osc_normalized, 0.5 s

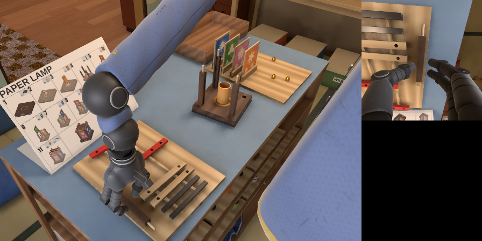R 494 243 76, 7 2 -100, -23 97 1, 29, tips 0 -27 177, 15 25 178, -15 25 178. Base. Camera 29 404 797, 60 -43 -68, -58 -81 0

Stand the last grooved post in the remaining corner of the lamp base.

[0.004, -0.008, -0.100, -0.018, -0.002, -0.014, 0.65, 0.000, 0.008, 0.000, 0.000, 0.000, 0.000, 0.000, 0.000, 0.000, 0.000, 0.000, 0.000]
